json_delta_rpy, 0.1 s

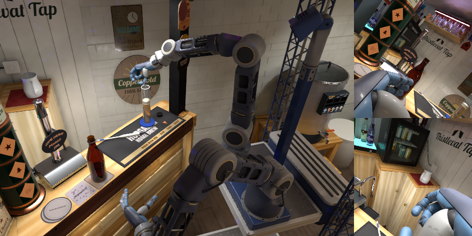R 589 -390 334, 42 26 -87, 66 -74 10, 13, tips 14 22 90, 14 57 91, 5 37 63, -9 34 55. L 664 84 177, -47 -88 0, -88 47 0, 81, tips 13 11 103, 18 -89 104, 3 -90 105, -11 -90 102. Camera 720 682 949, -23 -77 -60, -96 27 2

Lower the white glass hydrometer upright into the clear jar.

{"right": {"position": {"x": 16.8, "y": -4.1, "z": -15.3}, "rotation": {"roll": -0.1, "pitch": 1.8, "yaw": -2.3}}, "left": {"position": {"x": -1.0, "y": 2.0, "z": 0.7}, "rotation": {"roll": 0.0, "pitch": 0.2, "yaw": -0.3}}}
